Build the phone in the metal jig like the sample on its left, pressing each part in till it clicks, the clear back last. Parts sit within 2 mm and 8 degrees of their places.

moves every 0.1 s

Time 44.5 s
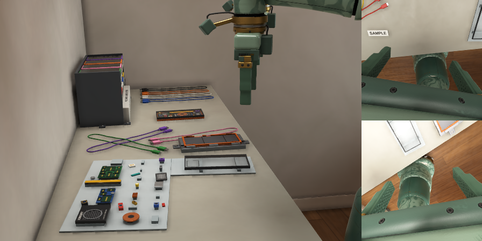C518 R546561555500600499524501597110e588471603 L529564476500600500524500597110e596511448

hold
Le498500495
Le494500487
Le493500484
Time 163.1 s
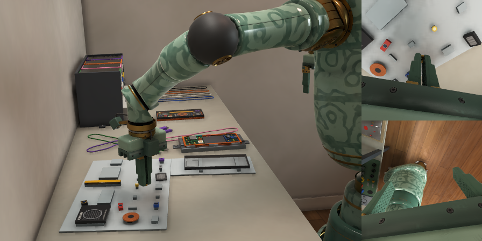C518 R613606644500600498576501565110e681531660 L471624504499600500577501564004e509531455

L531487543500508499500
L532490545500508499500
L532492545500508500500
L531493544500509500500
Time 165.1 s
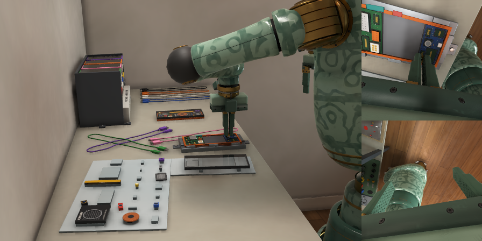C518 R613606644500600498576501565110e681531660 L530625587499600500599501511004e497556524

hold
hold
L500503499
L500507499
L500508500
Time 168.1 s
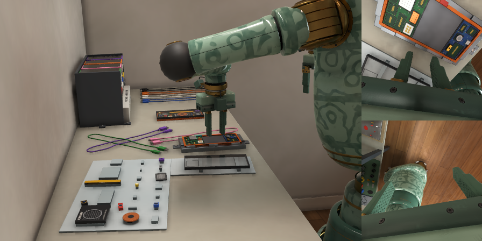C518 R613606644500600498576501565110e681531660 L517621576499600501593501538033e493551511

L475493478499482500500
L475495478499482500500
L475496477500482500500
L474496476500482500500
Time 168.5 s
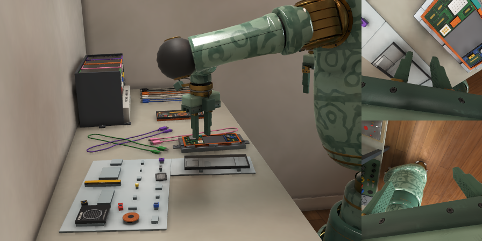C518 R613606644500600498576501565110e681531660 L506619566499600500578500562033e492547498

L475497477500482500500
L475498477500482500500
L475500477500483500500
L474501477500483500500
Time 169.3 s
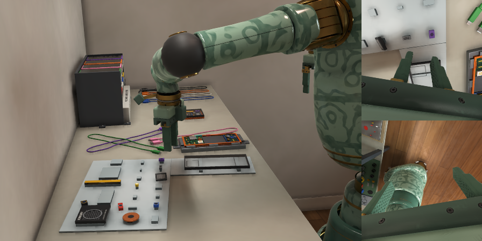C518 R613606644500600498576501565110e681531660 L485620548500600500538500593033e496542479

L479511480500482501500
L484513485500483501500
L490512491500483500500
L496510496500484500500
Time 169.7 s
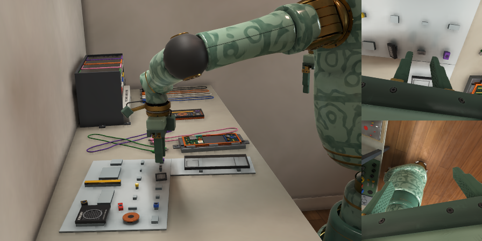C518 R613606644500600498576501565110e681531660 L477626541500600500508500600033e497542476

L499506498500490500500
hold
hold
hold
L500505501500499500494
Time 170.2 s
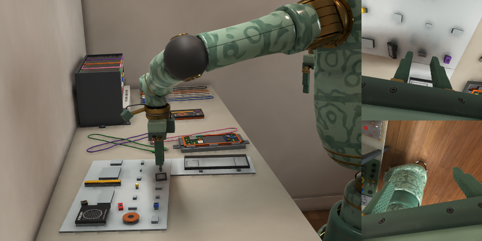C518 R613606644500600498576501565110e681531660 L477627540500600500502500600033e497543476

L500510501
L500510500
L500507499500500501500
hold
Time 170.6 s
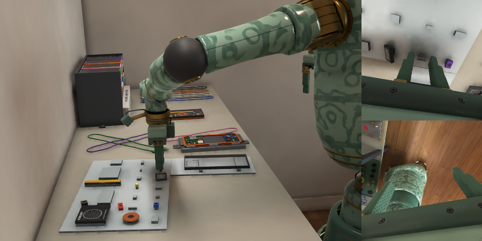C518 R613606644500600498576501565110e681531660 L477631540500600500501500600027e497544477

L501501500
hold
L500500500500500500486
hold
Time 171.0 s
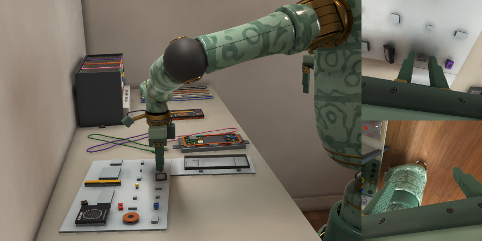C518 R613606644500600498576501565110e681531660 L477631540499600500501500600017e497545478

hold
L500499500500500500494
L501495502
L503488507
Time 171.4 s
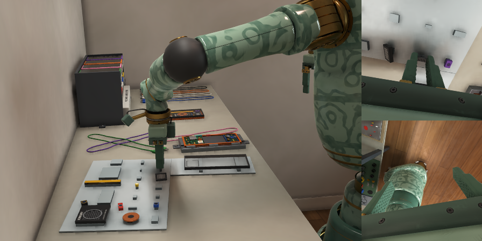C518 R613606644500600498576501565110e681531660 L477630541499600500501500600017e497544478

L506482515500499500500
L510479525500498500500
L513480534500498500500
L516484541500498499500e491500532
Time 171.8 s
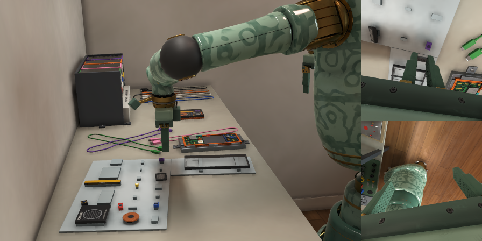C518 R613606644500600498576501565110e681531660 L481622551499600500499500600017e495544483

L518488547500497500500
L518492549
L518496548500498500500
L519500548500498500500
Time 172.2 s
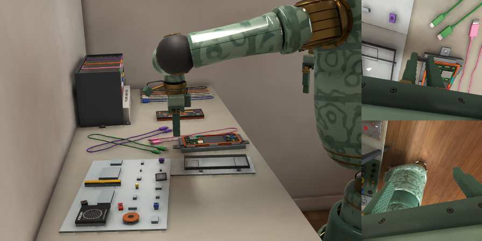C518 R613606644500600499576501565110e681531660 L490619575500600499495501600017e492546502

L517505545501498500500
L515509539501497500500
L511512530
L507514518500498500500
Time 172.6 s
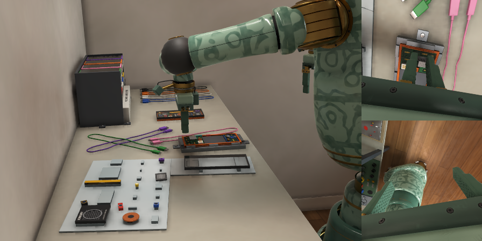C518 R613606644500600498576501565110e681531660 L495623591500600499491501600017e494549519

L503511508501498500500
L501505502
hold
hold
hold
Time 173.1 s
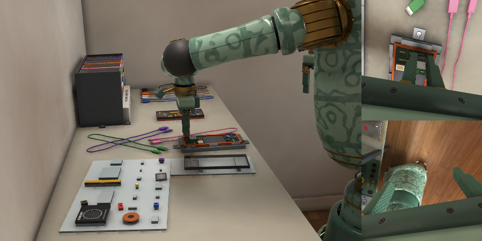C518 R613606644500600498576501565110e681531660 L496625592500600500490500599017e495551521

L500504499
L500507498
L501507499
L501506500
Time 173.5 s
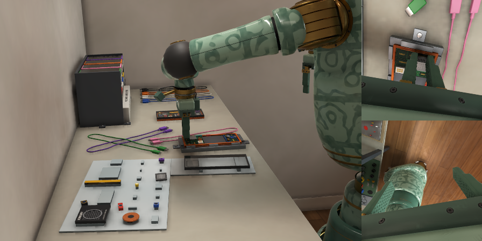C518 R613606644500600498576501565110e681531660 L496628592500600500490500599017e495552521

L500504500
hold
L500500499
L500500499500500500510
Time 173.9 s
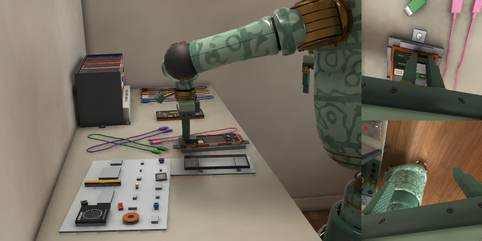C518 R613606644500600498576501565110e681531660 L496629592500600500490500599017e495553522

L500500499499500500506
hold
hold
L500499500
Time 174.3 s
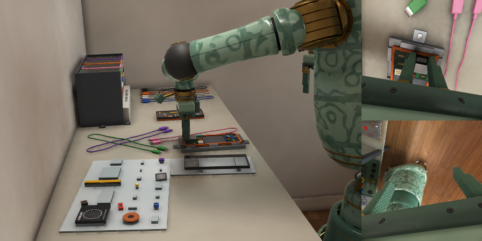C518 R613606644500600498576501565110e681531660 L496629592500600499490501599023e495553522

L500496500
L501494500
L501495500
L501497500
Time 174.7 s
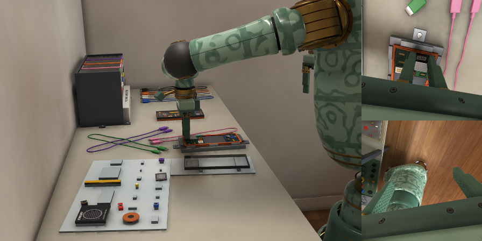C518 R613606644500600498576501565110e681531660 L496627592500600499490501600023e495552522

hold
hold
L500500499501500500477
hold
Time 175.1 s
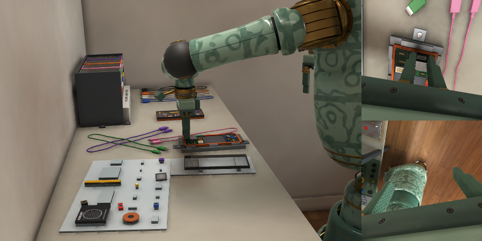C518 R613606644500600498576501565110e681531660 L496627592500600500490500599021e495552521

hold
hold
hold
L501501500
L501503500
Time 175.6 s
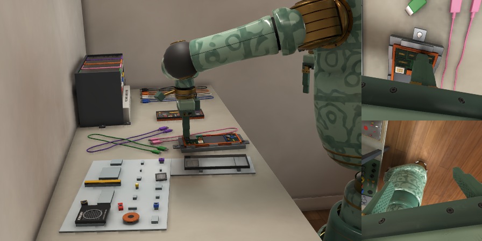C518 R613606644500600498576501565110e681531660 L496627592500600500490500599000e495552521

L500506500
L500507499
L500507499
L500509499
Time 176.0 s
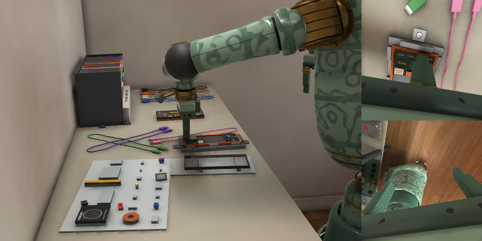C518 R613606644500600499576501565110e681531660 L496629592499600501490499599000e495553522

L500509499499500500500
hold
hold
L500504499
L500498499
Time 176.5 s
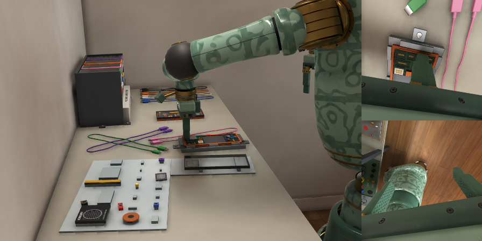C518 R613606644500600498576501565110e681532660 L496629592499600500490500599000e495553522

L500493499
L500489498500501500500
L498488491500504500500
L495489482500508500540
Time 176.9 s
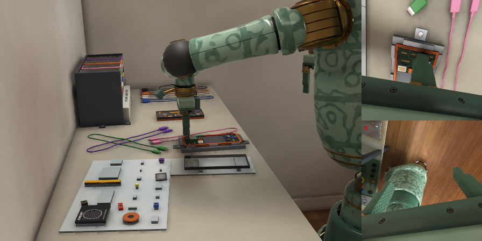C518 R613606644500600498576501565110e681531660 L496625590500600500493500600000e494551520

L493490475500513500540
L492490471500517500539
L492491469500519500500
L492492468500519500500
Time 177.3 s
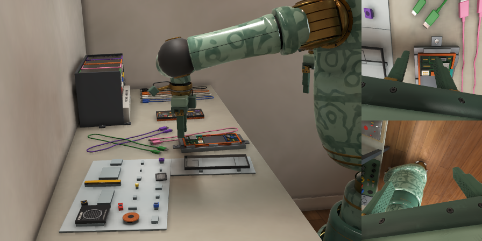C518 R613606644500600498576501565110e681531660 L493621578499600500517500599045e492548507

L492493468500519500500
L492494468500519500500
L491496467499519500500
L491497467499519500500
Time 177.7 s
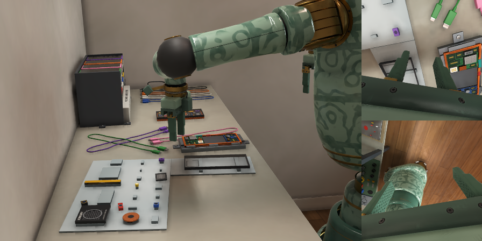C518 R613606644500600498576501565110e681531660 L489618564499600500545500590045e493546493

L491498468500518500500
L492498468500518500500
L492499467499519500500
L491501467499519500500
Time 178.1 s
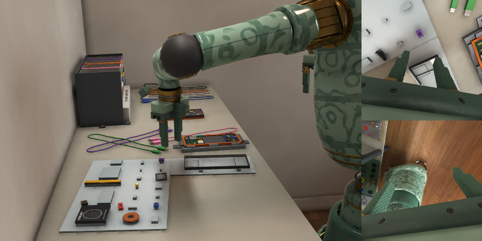C518 R613606644500600498576501565110e681531660 L485618549499600500568500573045e496543480

L491502468500519500500
L492503469500519500500
L492505468499519500500
L492508469499519500500
